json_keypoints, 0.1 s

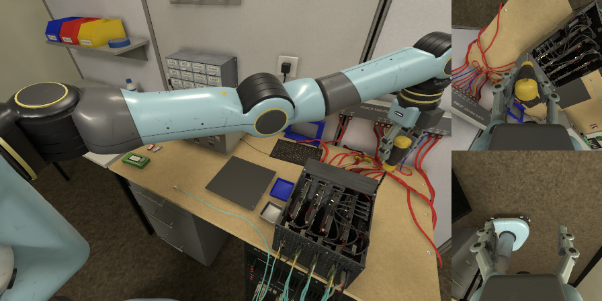R 506 -242 804, -5 0 -100, 0 -100 0, 104. L 549 673 1044, 7 5 -100, -66 -74 -8, 31. Camera 423 132 1419, -42 63 -65, 86 51 -6
{"right": {"points": [512.9, -241.7, 923.6, 506.4, -179.8, 803.7, 506.3, -303.8, 803.8]}, "left": {"points": [540.5, 667.8, 1163.1, 531.8, 654.2, 1041.5, 565.9, 692.5, 1045.6]}}

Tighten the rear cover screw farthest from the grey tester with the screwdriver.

{"right": {"points": [513.6, -241.0, 923.5, 507.0, -179.2, 803.6, 506.9, -303.2, 803.8]}, "left": {"points": [540.3, 668.8, 1164.5, 541.9, 666.8, 1044.1, 555.3, 681.6, 1045.7]}}
